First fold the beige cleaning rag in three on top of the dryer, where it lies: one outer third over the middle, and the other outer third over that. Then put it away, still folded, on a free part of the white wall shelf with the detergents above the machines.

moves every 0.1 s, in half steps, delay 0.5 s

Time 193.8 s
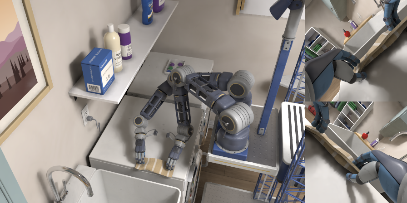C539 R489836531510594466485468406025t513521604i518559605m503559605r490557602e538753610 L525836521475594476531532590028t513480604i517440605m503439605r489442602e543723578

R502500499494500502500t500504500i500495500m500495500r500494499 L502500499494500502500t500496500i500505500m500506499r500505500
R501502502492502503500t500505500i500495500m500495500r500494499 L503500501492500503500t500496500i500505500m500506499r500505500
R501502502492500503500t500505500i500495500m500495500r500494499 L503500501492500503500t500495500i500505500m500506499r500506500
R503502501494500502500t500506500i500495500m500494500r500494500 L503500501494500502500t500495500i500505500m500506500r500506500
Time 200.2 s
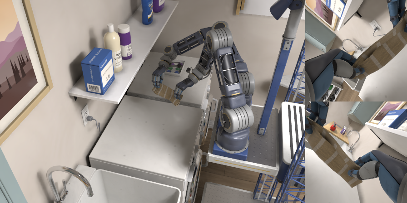C539 R514762620489590457434461435001t512531605i519545606m503544605r490541603e609700656 L538760591465593485576537553001t514468604i519454606m503454605r490460602e582663560

R526432562500520500500 L503434548501520502500
R527432563500520500500 L501434549500520500500
R525430563501522502500 L497430550501520502500
R521428561501522502500 L493430550501522502500
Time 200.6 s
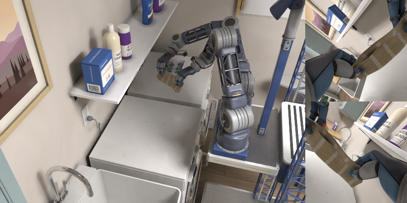C539 R520751634484590459427462444001t512531605i519545606m503544605r490541603e621692653 L540748601464593490583536543001t514468604i519454606m503454605r490460602e585659555

R517428558501522502500 L490430550501522502500
R512428559499522503500 L485428550501522502500
R508428559499522503500 L480428549502522503500
R504428557501522502500 L474428551502524503500
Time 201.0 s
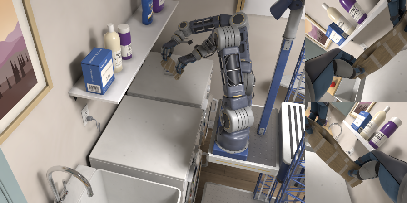C539 R525736648478590462419462456001t512531605i519545606m503544605r490541603e628685648 L540733613463593496588537530001t515468605i519454606m503454605r490460602e586656551

R496428555501522502500 L465430549501524504500
R488432554501522504500 L457436548501522504500
R479438548501522504500 L450440547502522503500e487508509
R469444544502522503500 L440444544503522505500
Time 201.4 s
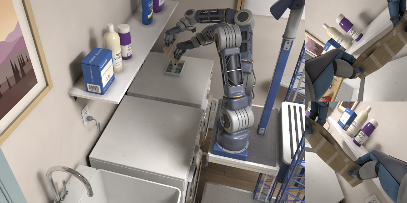C539 R528718664470589467413460472001t512531605i519545606m503544605r490541603e630679644 L536716627461592504592538513001t515468605i519454606m503454605r490460602e586655550

R458450542503522505500 L431452541503522505500
R450456537503522505500 L423460539503520505500
R443466533502518503500 L418470532503518505500
R437478527502516503500 L415480527502518503500
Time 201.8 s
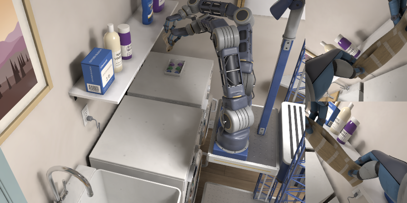C539 R526705675463589473410459485001t512531605i519545606m503544605r490541603e626676642 L528703637460591510592540499001t515468605i519454606m503454605r490460602e583657551

R432490521502516503500 L412490522502516503500
R431496515504514502500 L412500520504514502500
R427506510503512501500 L412510515506512501500
R423514507503512501500 L410518509504510499500
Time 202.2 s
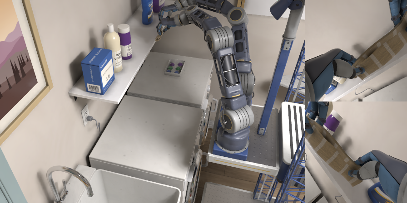C539 R515695685457588481410456499001t512531605i519545606m503544606r490541603e615676642 L511694647460590518589543486001t515468605i518454606m503454605r490460602e575661555

R429520501504510499500 L418524504502510499500
R440526496503508498500 L430528499502508499500
R454526492501506497500 L446530495503506498500
R467528490501504497500 L463532491
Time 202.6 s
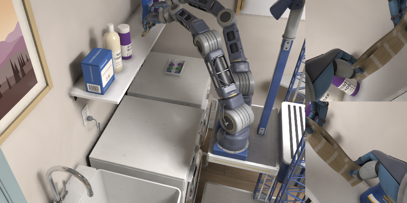C539 R500694690454588487411455508001t511531605i519545606m503544606r490542603e601680642 L492693653461589524586544476001t515468605i518454606m503454605r490461602e563669559

R489530491503502501500 L487532492503502501500
R507534493502502503500 L508534494502500503500
R520530494502500506500 L520530494502500506500
R525526491502500506500 L525526491502500506500e529474497
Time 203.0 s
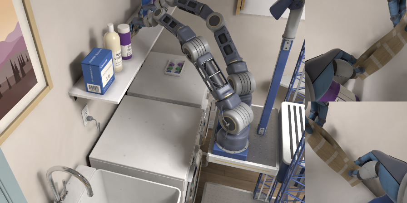C539 R483700691455589491411456514001t511531605i519545606m503544606r490542603e589684642 L473700654464589528585544471001t515468605i518454606m503454605r490461602e552678561

R529524490502500506500 L529524490502500506500
R531522489503500508500 L531522489502500506500
R531522489503500508500 L530524487502500506500
R528520488502500506500 L528522488502500506500
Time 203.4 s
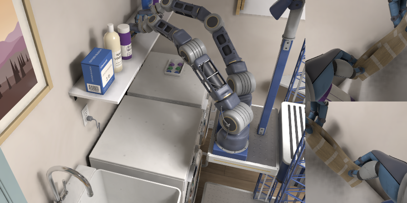C539 R483707689453588493412454514001t511531605i519545606m503544606r490542603e593684643 L472707653462588529584546471001t515468605i518454606m503454605r490461602e553676559

R525518491501500504500 L525516491503500505500
R521514491501500504500 L521514491502500503500
R517510493501500504500 L516510492501500504500
R513506494 L514506496
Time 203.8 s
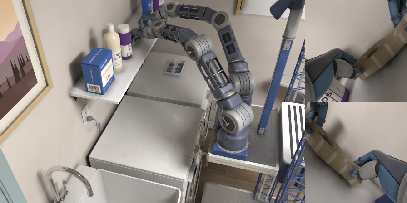C539 R489713688448586495415449513001t511531605i519545606m503544606r490542603e604683646 L478713651458586531582550472001t515468605i518454606m503454605r490461602e560671559

hold
hold
hold
hold
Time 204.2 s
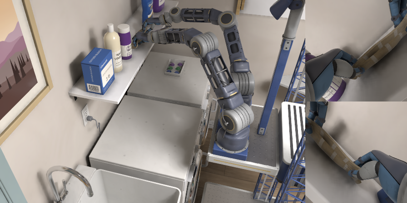C539 R493716686446584495416447513001t511531605i519545606m503544606r490542603e611684648 L482717650456584532580553472001t515468605i518454606m503454605r490461602e564668559

hold
R506500498 L505500497t499486495
R508500497t502512496i498493497m501498498r500500499 L508500497t499491497i499506498m500501500r499497500
R509498496t502501498i499502499m501505499r500507499 L509498499t498500499i499498499m500496500r499490501
R509496496t501498499i499504499r500508500 L508496497t498504500i499495500m500495501r500490500
R508496494t501491500i500510499m500511500r500510499 L509496496t498510500i499490499m500491500r500489500
